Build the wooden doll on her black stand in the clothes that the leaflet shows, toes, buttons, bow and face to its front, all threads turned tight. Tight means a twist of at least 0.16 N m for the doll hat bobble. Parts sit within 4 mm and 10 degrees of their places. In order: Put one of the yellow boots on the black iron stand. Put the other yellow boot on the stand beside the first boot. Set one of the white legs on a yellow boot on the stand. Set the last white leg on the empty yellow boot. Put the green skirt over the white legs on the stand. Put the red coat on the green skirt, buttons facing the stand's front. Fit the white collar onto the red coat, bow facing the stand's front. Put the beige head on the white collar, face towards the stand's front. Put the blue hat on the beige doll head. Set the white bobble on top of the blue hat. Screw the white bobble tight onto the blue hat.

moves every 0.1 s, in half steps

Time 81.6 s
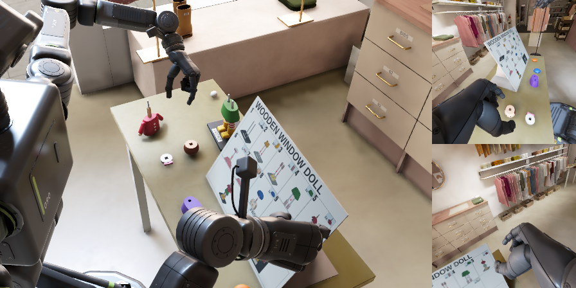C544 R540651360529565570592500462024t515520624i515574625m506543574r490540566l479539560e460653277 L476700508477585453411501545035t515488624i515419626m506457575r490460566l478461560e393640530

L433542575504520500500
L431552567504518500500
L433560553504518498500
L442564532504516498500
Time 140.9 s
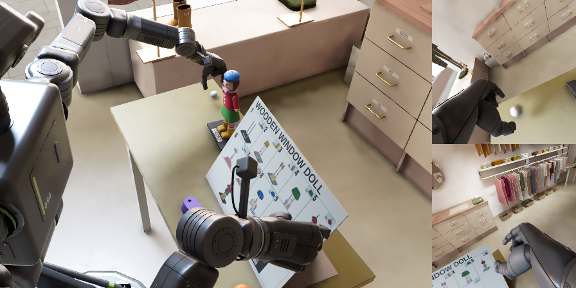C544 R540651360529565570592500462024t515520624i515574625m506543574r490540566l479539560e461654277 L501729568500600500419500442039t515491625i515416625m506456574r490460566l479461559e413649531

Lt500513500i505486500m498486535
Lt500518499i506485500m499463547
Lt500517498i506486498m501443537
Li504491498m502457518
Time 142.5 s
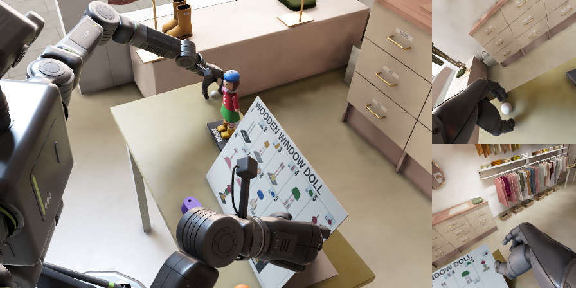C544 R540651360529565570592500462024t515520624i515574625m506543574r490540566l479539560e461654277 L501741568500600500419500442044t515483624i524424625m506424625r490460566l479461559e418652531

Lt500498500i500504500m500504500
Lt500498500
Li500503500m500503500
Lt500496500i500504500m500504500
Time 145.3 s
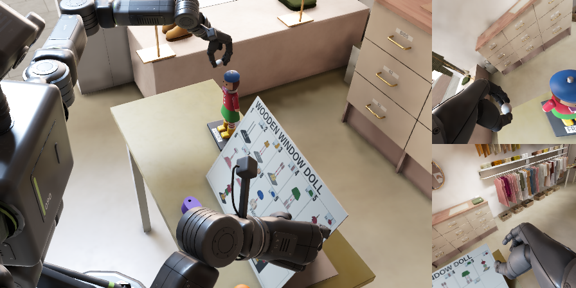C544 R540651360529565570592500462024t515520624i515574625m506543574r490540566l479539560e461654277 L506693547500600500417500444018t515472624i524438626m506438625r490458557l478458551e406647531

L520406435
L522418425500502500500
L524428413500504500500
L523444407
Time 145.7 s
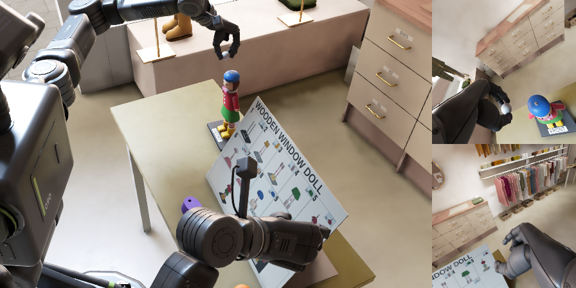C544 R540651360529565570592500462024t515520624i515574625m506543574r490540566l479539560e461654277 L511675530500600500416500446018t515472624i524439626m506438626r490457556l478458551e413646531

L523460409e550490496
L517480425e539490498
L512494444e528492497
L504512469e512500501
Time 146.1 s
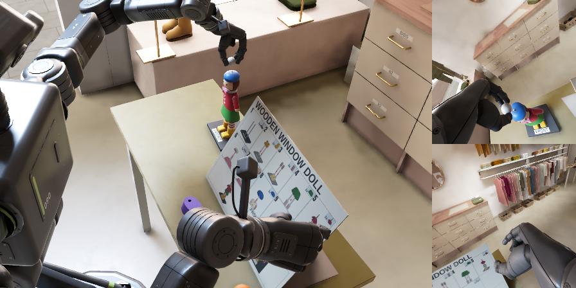C544 R540651360529565570592500462024t515520624i515574625m506543574r490540566l479539560e461654277 L514672517500600500416500446018t515472624i524439626m506438626r490457556l478458551e421644530

L501518488
L498514496
L497504499
hold
hold
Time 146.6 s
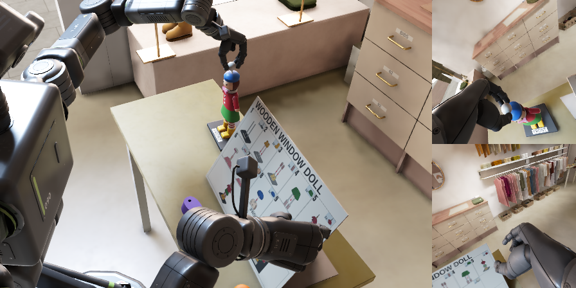C544 R540651360529565570592500462024t515520624i515574625m506543574r490540566l479539560e461654277 L514675515500600499416500446018t515472624i524439626m506438626r490457556l478458551e421645530

hold
L499502498
L502508499
L502512499
L499510498
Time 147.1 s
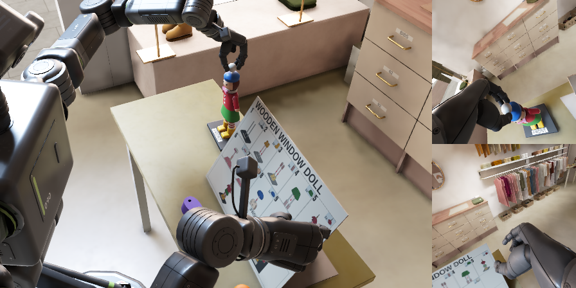C544 R540651360529565570592500462024t515520624i515574625m506543574r490540566l479539560e461654277 L515676515500600499416500446018t515472624i524438626m506438626r490457556l478458551e421645530

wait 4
L499500498t502491498m500504498
hold
hold
L497500499
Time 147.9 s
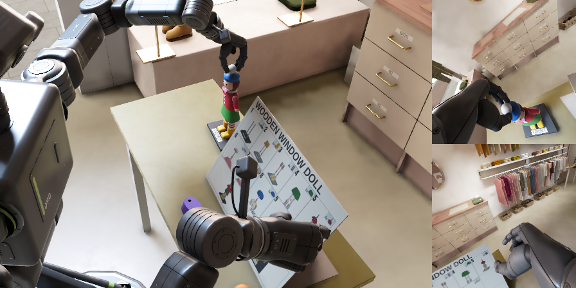C544 R540651360529565570592500462024t515520624i515574625m506543574r490540566l479539560e461654277 L515677515500600499416500446018t515472624i524439626m506438625r490457556l478458551e421645530

hold
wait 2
L499500498500514500500t502488497i499506498m500505498
L498500496502532499500
L497500495500562500500
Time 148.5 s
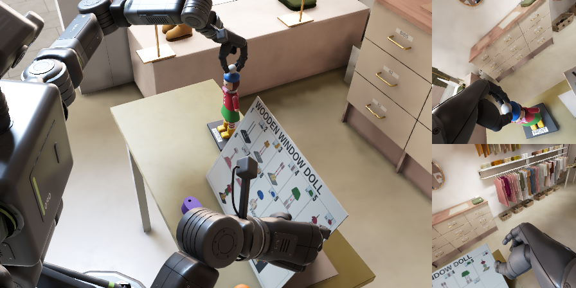C544 R540651360529565570592500462024t515520624i515574625m506543574r490540566l479539560e461654277 L515677515500600500411500455018t516472624i524439626m506439625r490457556l478458551e419645531

L497500495500586500500t501488497
L498500496500586500500
L499500498502570499500
L500500496499560498500
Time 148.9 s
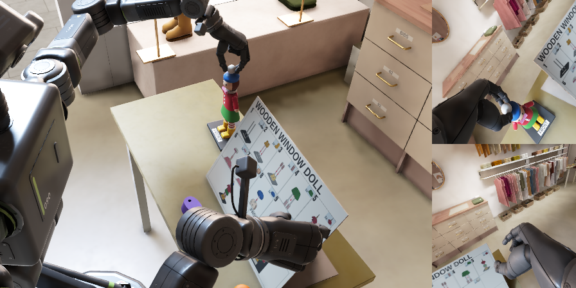C544 R540651360529565570592500462024t515520624i515574625m506543574r490540566l479539560e461654277 L514677515500600500400500502018t516472624i524439626m506439625r490457556l478458551e416646531

L500500496499558498500
L498500496500572500500
L498502496501592502500
L498502496500606500500e567494490
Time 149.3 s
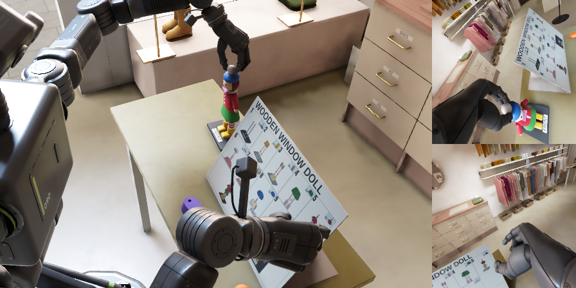C544 R540651360529565570592500462024t515520624i515574625m506543574r490540566l479539560e461654277 L514677515500600500415500553018t516472624i524439626m506439625r490457556l478458551e421646530

L498500496500612500500
L498500496500612500500
L500502496500612500500
L498500496500608500500t499488497m500504499e602486453
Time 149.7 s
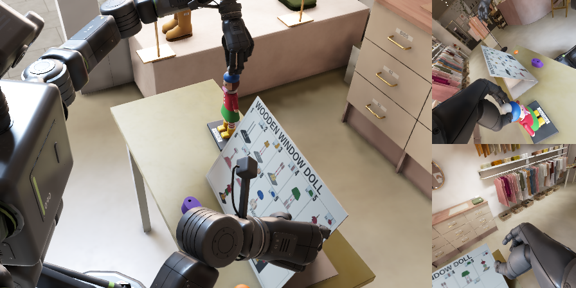C544 R540651360529565570592500462024t515520624i515574625m506543574r490540566l479539560e461654277 L514677515500600500476500597018t516472624i524439625m506439625r490457556l478458551e439644525

L498500496500604500500
L498502496500588500500e576468451
L497502495500566500500e555450462
L498500496500548500500e535440468
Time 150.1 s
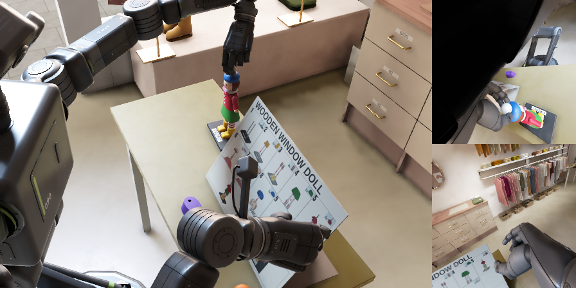C544 R540651360529565570592500462024t515520624i515574625m506543574r490540566l479539560e461654277 L514677514500600500535500594018t515472624i524439625m506439625r490457556l478458551e454638516

Re500502500 L498502496500542500500e533442465
L499500498500532500500e528456467
hold
hold
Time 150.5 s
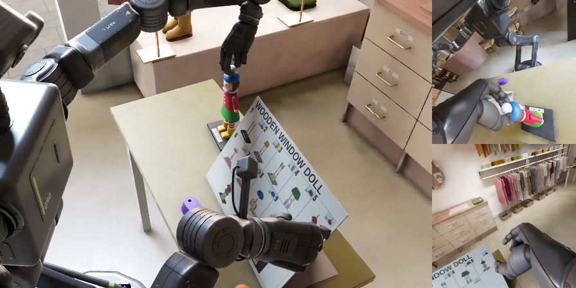C544 R540651359529565570592500462024t515520624i515574625m506543574r490540566l479539560e461654277 L514677514500600500554500584018t515472624i524439625m506439625r490457556l478458551e459629511

L497502499
hold
hold
Lt500490498i500505499m500503499
L499500498500498500500t500496499i500502499m500501499
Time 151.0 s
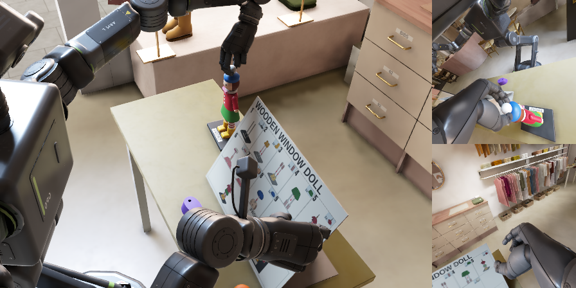C544 R540651360529565570592500462024t515520624i515574625m506543574r490540566l479539560e461654277 L514677514500600500554500584018t515472624i524439625m506439625r490457556l478458551e459629511

L499500498500490500500t500501500i500499500m500499500
L499500498500476500500t500501500m500499500
L499500498500444500500t500502500i499498500m500498500
L499500498500412500500t500502500i500497500m500497500e421516557
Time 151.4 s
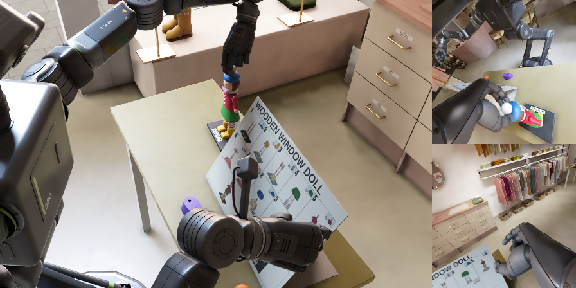C544 R540651359529565570592500462024t515520624i515574625m506543574r490540566l479539560e461654277 L515678514500600500530500596023t515475624i524437625m506437625r490457556l478458551e455629514

L497498499500394500500t500505500i500493500m500494500r500500501l500500501
L497496499499390498500t500505500i500492500m500493500r500501502l500502503
L498494496499388498500t500502500i500495500r500502506l500501503
L498494496499388498500t500499500r500501504l501502505
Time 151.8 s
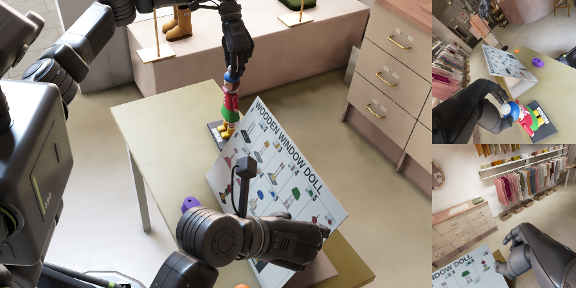C544 R540651360529565570592500462024t515520624i515574625m506543574r490540566l479539560e461654277 L514678515499600500455499589034t515479624i524430625m506430625r490459560l478459554e434634526

L498494496499390498500l500500503
L499496498501394497500r500500502l500500503
L501496497499396498500r500500502l500500502
L501496497499400498500
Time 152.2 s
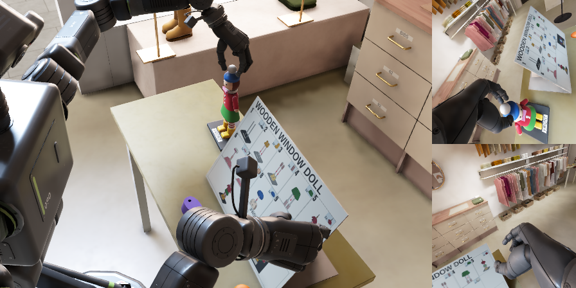C544 R540651360529565570592500462024t515520624i515574625m506543574r490540566l479539560e461654277 L514678515500600500410500544033t515477624i524430625m506430625r490459563l478460557e418642531

L499496498500400500500r500500502
L499496498500400500500r500500502l501500501
L499498498500396500500
L500498500500394500500r500500502
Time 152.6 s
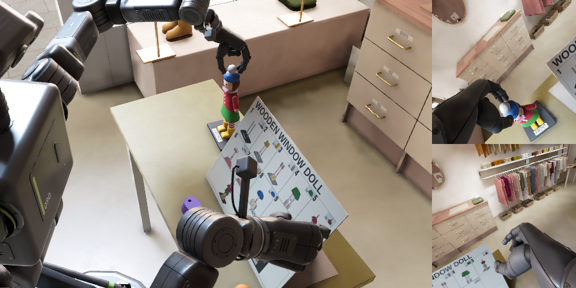C544 R540651360529565570592500462024t515520624i515574625m506543574r490540566l479539560e461654277 L514678515500600500406500467033t515477624i524430625m506430625r490459565l479460559e416643531

Re500502500 L500496500500390500500r500501501l500501501e553454488
L500498500500390500500
L498494501502388499500
L497498499501390502500e589440463
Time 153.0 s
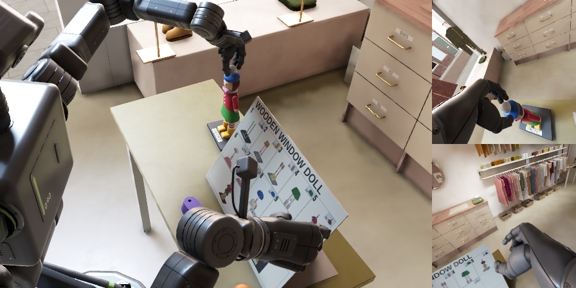C544 R540651360529565570592500462024t515520624i515574625m506543574r490540566l479539560e461654277 L515678515501600500455500411033t515477624i524430625m506430625r490460566l479461560e429634528

Re499494498 L497498499499390503500
L497498499499388503500
L497498499501388502500
L497498499501388502500e579478448
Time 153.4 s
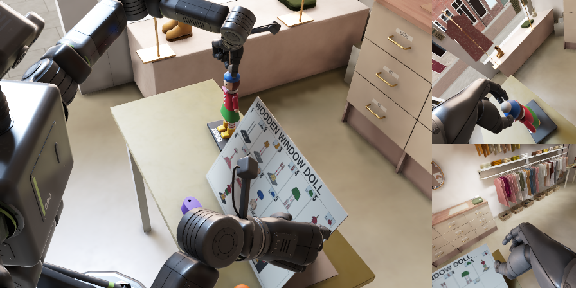C544 R540651360529565570592500461024t515520624i515574625m506543574r490540566l479539560e461654277 L514678515500600500530500405033t515477624i524430625m506430625r490460566l479461560e446626519

L497496499501390502500e571474445
L496496497500390500500e562464441
L496496497500398500500e550468445
L497496499500410500500e543474448
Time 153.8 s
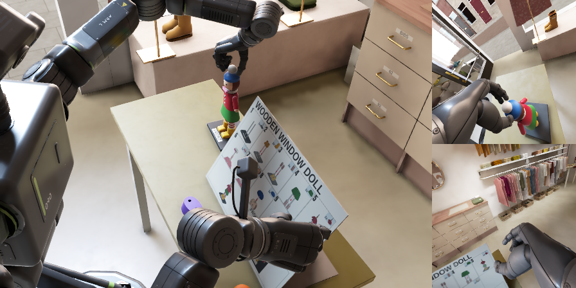C544 R540651360529565570592500462024t515520624i515574625m506543574r490540566l479539560e461654277 L514678515500600500587500450033t515477624i524430625m506430625r490460566l479461560e458620508

L497496499500436500500e529486465
L497496499500468500500
hold
hold
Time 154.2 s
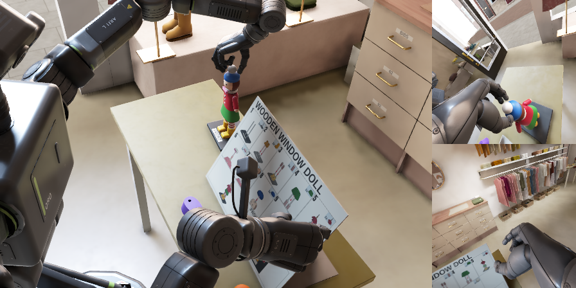C544 R540651360529565570592500462024t515520624i515574625m506543574r490540566l479539560e460653277 L514677515500600500595500470033t515477624i524430625m506430625r490460566l479461560e462618503

hold
Lt500497500i500503500m500502500
L497500499500502500500t500495500i500505500m500504500
L497500499500506500500t500495500i500505500m500504500
L497498499500518500500t500495500i500505500m500504500
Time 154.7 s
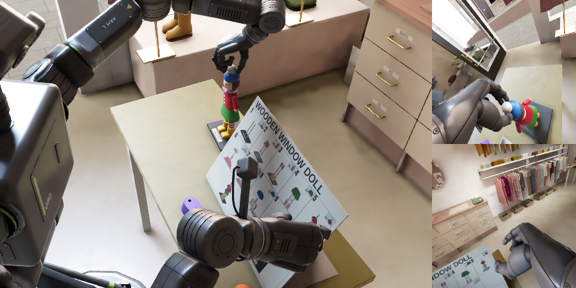C544 R540651360529565570592500462024t515520624i515574625m506543574r490540566l479539560e460654277 L514678515500600500594500467024t515473625i524434625m506433625r490460566l479461560e462618503

L497496499499552498500t500498500i500501500m500501500
L498498501499586498500t500495498i500502499m500501499r500500499l500500499
L497498499500606500500t500491497i499504498m500503498r500500497l501500497
L497498499502610499500t500489497i499505499m500504499e441510551
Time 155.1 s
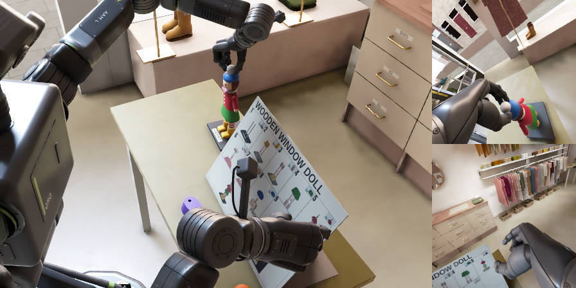C544 R540651360529565570592500462024t515520624i515574625m506543574r490540566l479539560e460654277 L514678515500600500559500419020t516470624i524436625m506435624r490460564l479461558e455615508

L499496498502610499500i499505499m500504499r500500497l501499497
L500496500500608500500t500491498i499506499r500500497l501499497e427544563
L500496500500608500500t500491498m500505499e422560563
L500498500499610498500i499507498r500500497l500500498e417578561
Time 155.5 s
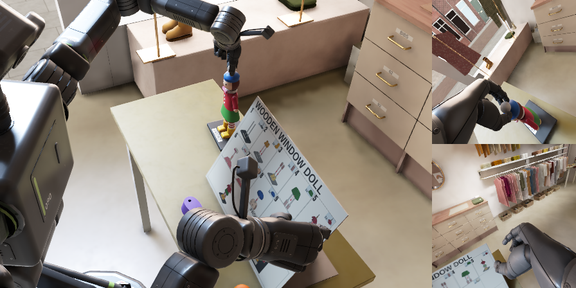C544 R540651360529565570592500462024t515520624i515574625m506543574r490540566l479539560e461654277 L514678515500600499496499400019t516470624i523436625m506435625r490460561l479460555e441623521

L499496498501610497500t500490497r500500497l500500498
L497496499502610499500
L498496496502610499500t500489497r500499498l500499498
L498498496500610500500
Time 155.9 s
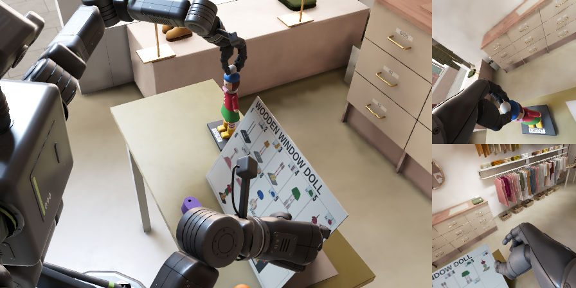C544 R540651360529565570592500462024t515520624i515574625m506543574r490540566l479539560e461654277 L515678515500600500421500439019t516470624i523437625m506436625r490460558l479460552e424637529

L499496498500608500500
L499496498500606500500m500505498r499499499l500499499
L499496498499604498500
L498498496499604498500
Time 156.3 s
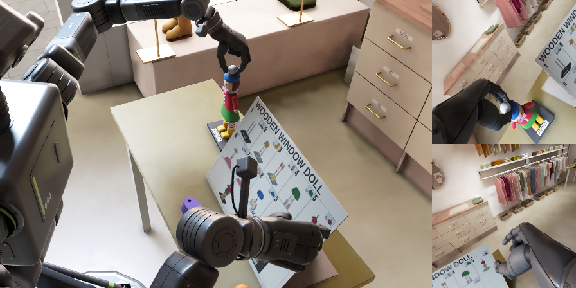C544 R540651360529565570592500462024t515520624i515574625m506543574r490540566l479539560e461654277 L515678515500600499400500508019t516470624i523437625m506436625r490459557l478458551e415644531

L498496496499602498500r500499499
L498496496502602499500
L498498496502602499500
L498498496500608500500e573458480
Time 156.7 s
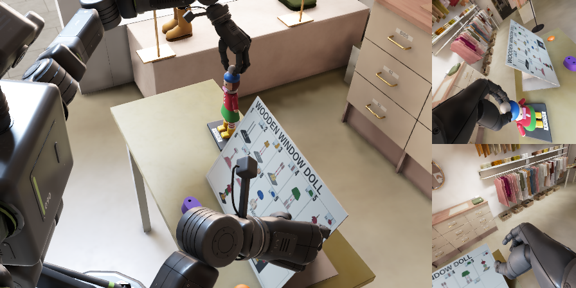C544 R540651360529565570592500462024t515520624i515574625m506543574r490540566l479539560e461654277 L514678515500600500430500571018t516470624i523437625m506436625r490458556l478458551e422640530

L498496496500610500500
L498496496499612498500
L498498496499612498500
L498496496500612500500e611480440
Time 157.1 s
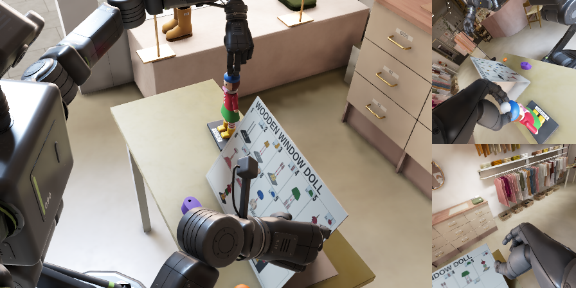C544 R540651360529565570592500462024t515520624i515574625m506543574r490540566l479539560e460654277 L514678515500600500490500600018t516470624i523437625m506436625r490458556l478458551e442634523

L495496496500600500500
L495496496500582500500
Re499500498 L495498498503564501500e554482456
L497498499503540501500
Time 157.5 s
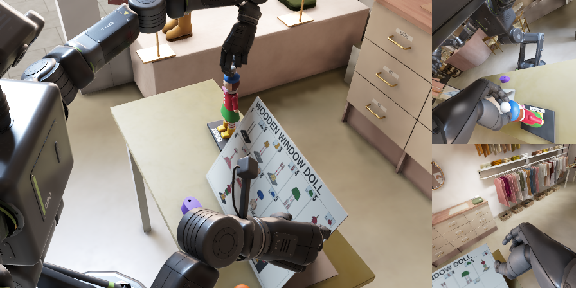C544 R540651360529565570592500462024t515520624i515574625m506543574r490540566l479539560e460653277 L514678514500600499548501588018t516470624i523437625m506436625r490458556l478458551e457631513

L497496499
hold
Li500505499r500499499
hold
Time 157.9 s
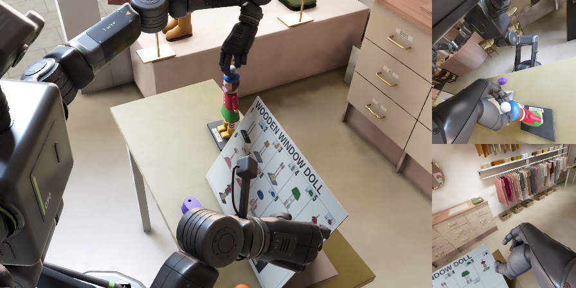C544 R540651360529565570592500462024t515520624i515574625m506543574r490540566l479539560e460653277 L514678514500600500554500584019t516470624i524437625m506436625r490458556l478458551e459630511

Lt500494499i500503499m500503499
Lt500499500i499500500m500501500r500501500
L496498497500496500500t500501500i499499500m500499500
L496498497500486500500t500501500i499498500m500498500
L499498498500464500500t500502500i500498500m500497500
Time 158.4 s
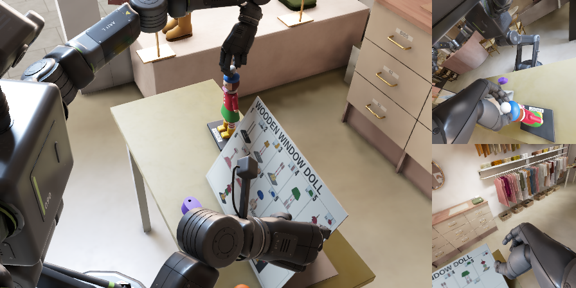C544 R540651360529565570592500462024t515520624i515574625m506543574r490540566l479539560e460653277 L514678514500600500550500586022t515472624i523435625m506435625r490458556l478458551e458630512

L499498498500430500500t500502500i500497500m500497500
L497498499500404500500t500505500i500495500m500496500r500500503l500501501
L496496500499392498500r500501503l500502505
L497494499499390498500r500501507l500501504
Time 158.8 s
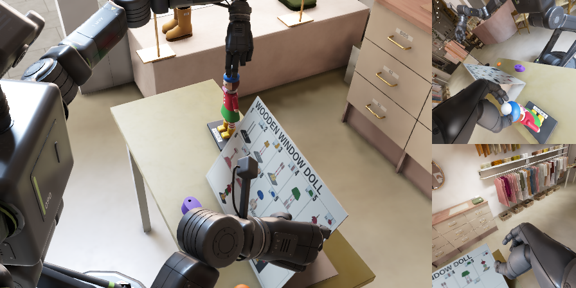C544 R540651360529565570592500462024t515520624i515574625m506543574r490540566l479539560e460653277 L514678514499600500504500600029t515476624i523431625m506431625r490459557l478459552e443632522

L499494498499388498500m500499500l500501503
L501496497499390498500r500500503l501502503
L501496497499394498500r500500502l501501503
L499496498500394500500r500500502
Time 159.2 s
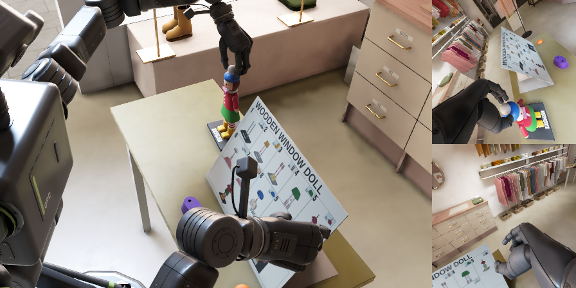C544 R540651360529565570592500462024t515520624i515574625m506543574r490540566l479539560e460653277 L515678515500600500433500575033t515477624i523430625m506430625r490459563l478461557e423639530

L498496496500396500500l500500502
L498498496500398500500r500500502
L499496498499400498500l500500501
L500498500500398500500
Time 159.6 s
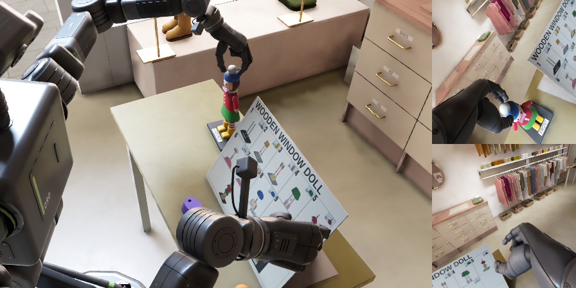C544 R540651360529565570592500462024t515520624i515574625m506543574r490540566l479539560e460653277 L514678514500600500401500513033t515477624i523430625m506430625r490460565l478462559e415644531

L500496500500396500500
L499498498500392500500e543466491
L499498498500388500500
L500496500501390502500e576440476
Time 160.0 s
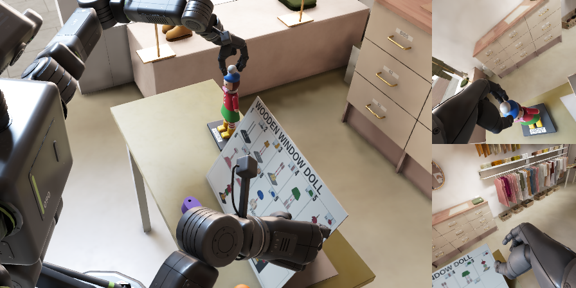C544 R540650360529565570592500462024t515520624i515574625m506543574r490540566l479539560e460653277 L514678515500600499423500436033t515477624i523430625m506430625r490460566l478461559e422639530

L498498501501388502500
L496496502501388502500
L497496499501388502500e591452455
L497498499501390502500e589456449
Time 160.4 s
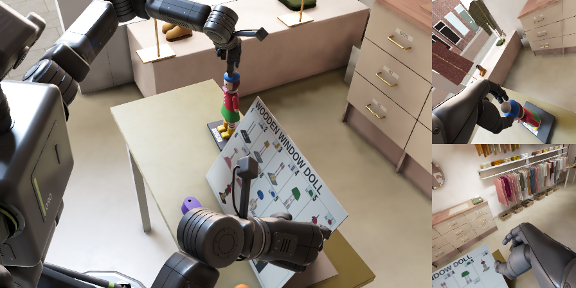C544 R540651360529565570592500462024t515520624i515574625m506543574r490540566l479539560e461653277 L514678515501600499490499401033t515477624i523430625m506430625r490460566l478461559e439628523

L497496499501390502500
L495498498499390503500e572484451
L496500497498390501500e570472443
L496498497500390500500e562460438
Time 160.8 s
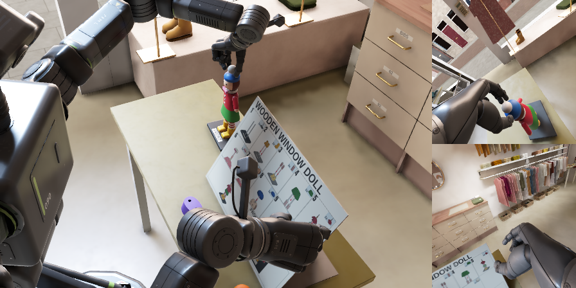C544 R540651360529565570592500462024t515520624i515574625m506543574r490540566l479539560e460653277 L514678515500600499562499422033t515477624i523430625m506430625r490460566l478461559e454623512

L499494498502400499500e549466443
L497494499500416500500e541480454
L497496499500448500500
hold
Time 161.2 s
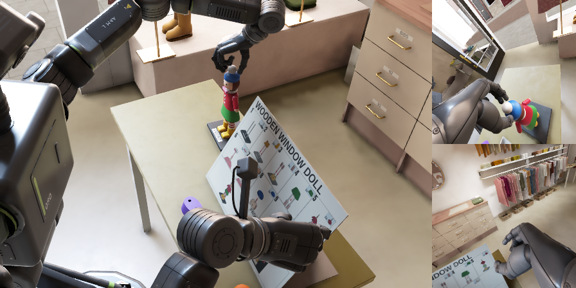C544 R540651359529565570592500462024t515520624i515574625m506543574r490540566l479539560e460653277 L514678515500600500595500468033t515477624i523430625m506430625r490460566l478461559e462618503

hold
hold
hold
Lt500495500i500505500m500504500
L497498499500502500500
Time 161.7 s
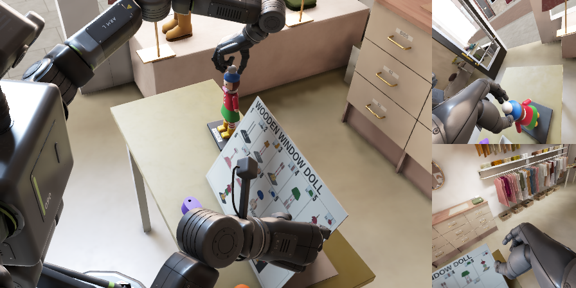C544 R540651360529565570592500462024t515520624i515574625m506543574r490540566l479539560e460653277 L514678515500600500595500470033t515477624i523430625m506430625r490460566l478461559e462618503

L497498499500506500500t500495500i500505500m500504500
L497496499500518500500t500496500i500504500m500504500
L497496499500552500500t500497499i500502500m500501500e481480507
L497498499500586500500t500493498i500503499m500502499r500500498l500499498e461482525
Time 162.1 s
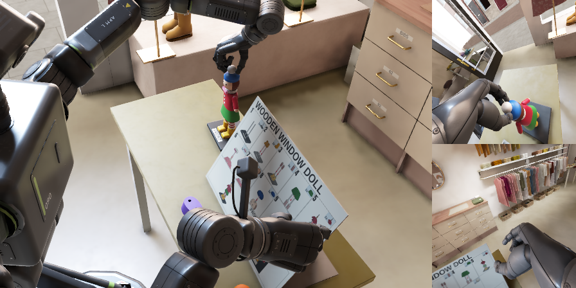C544 R540651360529565570592500462024t515520624i515574625m506543574r490540566l479539560e460653277 L514678515500600500592500461022t515472625i523435626m506435625r490460566l478461559e460617504

L497498499500606500500t500493498r500500497l501499497
L499498498499608498500t500492498i500504499m500502499e438514555
L500496500499610498500t500492498i499505498m500502499r500500497l501499498
L500498500500610500500t500491498i499506498m500503499r500500497l500500498e427542563
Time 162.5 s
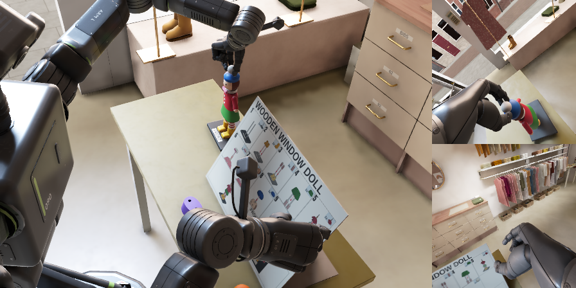C544 R540651360529565570592500462024t515520624i515574625m506543574r490540566l479539560e460653277 L514678515500600499534499406020t516470624i524435625m506436624r490459563l479460556e448618514

L499496498502610499500l500500498e422560563
L499496498502610499500t501490498i499507499m500504499r500500497l500500498e419578560
L499496498500610500500l500499498
L497496499500610500500r500499497l500499498
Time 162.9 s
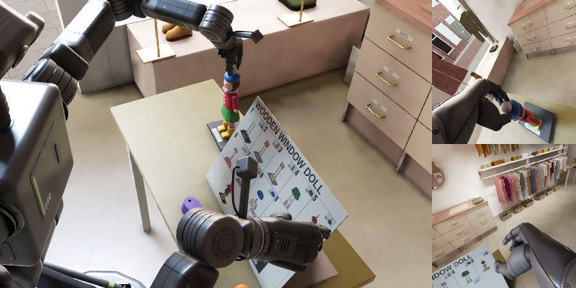C544 R540651360529565570592500462024t515520624i515574625m506543574r490540566l479539560e460653277 L515678515500600500458499409019t515470624i524436626m506436624r490460559l479460554e432631526

L497498499499610498500
L499498498501610497500t501489497i499507498m500504499r500499498l500499498
L498498496502608499500
L498498496500606500500
